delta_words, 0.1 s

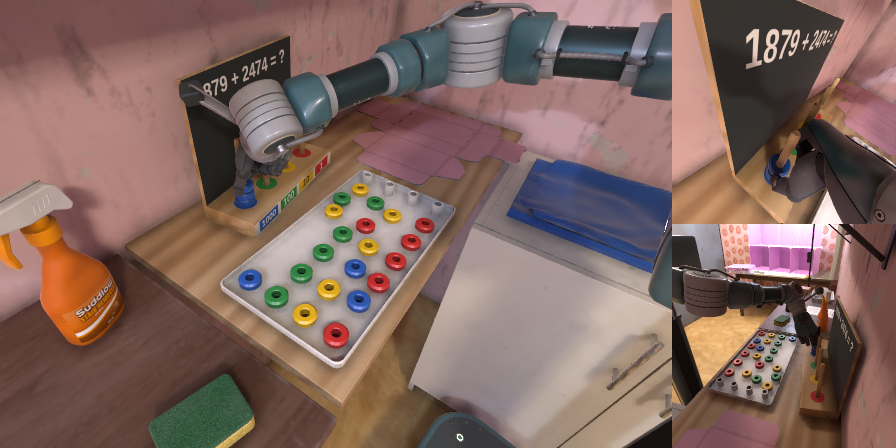R -139 378 543, -36 93 6, 17 0 99, 18, tips 15 24 124, 15 69 125, 7 45 63, -10 43 56, -22 42 51. Camera 457, 4 65 76, 100 -6 0

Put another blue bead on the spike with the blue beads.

R right 0 open 2t500498500i500502500m500500501r500499500l501499500
